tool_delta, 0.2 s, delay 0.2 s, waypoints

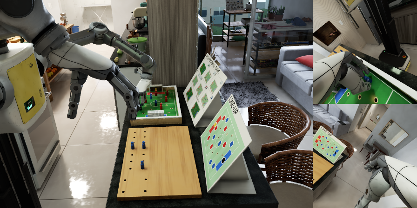R -120 247 471, 0 100 0, 100 0 0, 104, tips 9 -10 133, 25 112 135, 7 113 135, -11 113 131. L -123 678 1336, 0 100 0, 42 0 91, 23, tips 15 -31 135, 26 -70 136, 6 -70 135, -10 -44 71. Base. Camera 730, -2 45 89, 100 5 0

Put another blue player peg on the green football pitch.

R500500500500500500500 L475445450500500490501t500500500i500499500m500500500r500500500 B500500500
